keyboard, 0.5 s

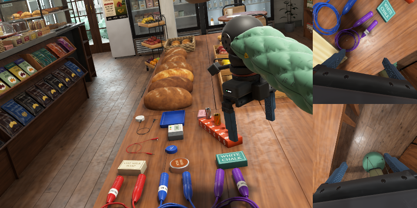R 724 294 1040, 0 100 0, 87 0 50, 110. L 170 341 673, 5 100 3, 85 -6 52, 110. Camera 560, -6 35 93, 99 16 0

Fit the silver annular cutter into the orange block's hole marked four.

L> f4 w23 e1
